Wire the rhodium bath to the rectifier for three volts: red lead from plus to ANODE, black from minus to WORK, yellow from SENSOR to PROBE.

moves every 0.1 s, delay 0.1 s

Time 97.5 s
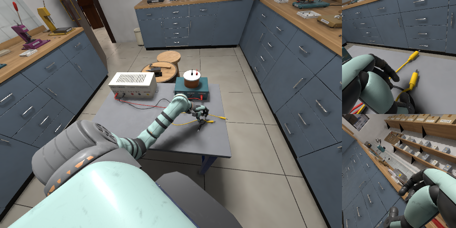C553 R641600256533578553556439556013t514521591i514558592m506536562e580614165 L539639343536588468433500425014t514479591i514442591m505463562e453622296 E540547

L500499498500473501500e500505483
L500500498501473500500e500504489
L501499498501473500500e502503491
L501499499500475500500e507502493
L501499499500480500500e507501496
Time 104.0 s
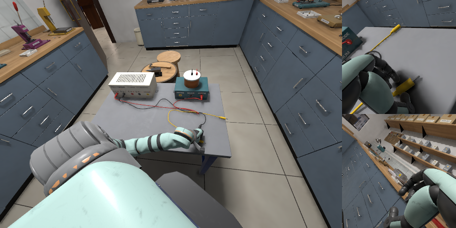C553 R641599256533578553556439556013t514521591i514558592m506536562e580614165 L529647314521597488451500413014t514479591i514443591m505463557e435619294 E540547

L498486500m500501504
L496479504499503499500
L493475509498509499500e491487523
L494480514498515500500
L499490516497521499500
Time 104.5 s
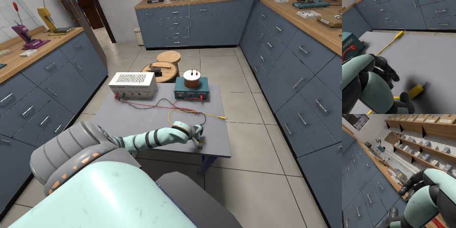C553 R641599256533578553556439556013t514521591i514558592m506536562e580615165 L527639316521597486446499416014t514479591i514442591m505464562e433617299 E540547

L503496517495525499500
L505498516495526499500
L505499516495526498500
L505500516495526498500
L506500516496525498500
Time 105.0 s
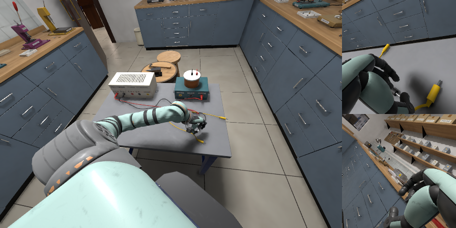C553 R641599256533579553556439556013t514521591i514558592m506536562e580614165 L529637324512595471414495448014t514479591i514442591m505464563e430602318 E540547

L506500517496525498500e518488519
L506500516495526499500e524492516
L506500515495526499500
L506499515496525498500
L506500515496525498500
